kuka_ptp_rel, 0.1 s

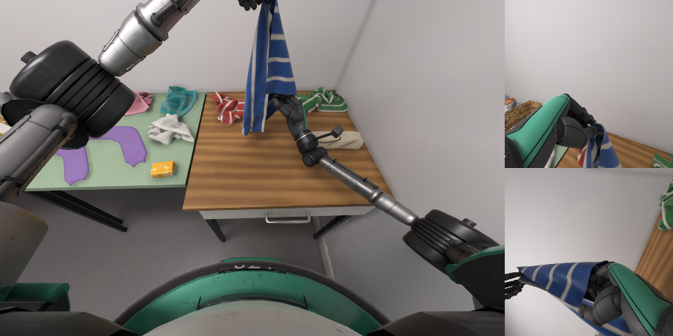R joints 32 34 -51 81 49 36 103, 590 -83 1034, 27 82 51, 95 -31 0, 30, tips 15 24 124, 21 69 125, 4 69 126, -13 70 122, -27 72 109. L joints 89 8 -59 84 15 -98 101, 630 -23 1261, 60 -26 -76, -68 -67 -31, 0, tips 18 -41 124, 22 -54 127, 3 -50 125, -13 -47 121, -28 -49 110. Torso joints 303. Base. Head 0 52. Camera 103 0 1347, 57 0 -82, 0 -100 0

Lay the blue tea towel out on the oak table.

R: PTP_REL {A1 -0.05, A2 -0.02, A3 0.50, A4 0.80, A5 0.35, A6 -0.83, A7 -0.56}
R: GRIP(30.2)
L: PTP_REL {A1 0.01, A2 0.01, A3 0.00, A4 0.07, A5 0.00, A6 -0.06, A7 0.01}
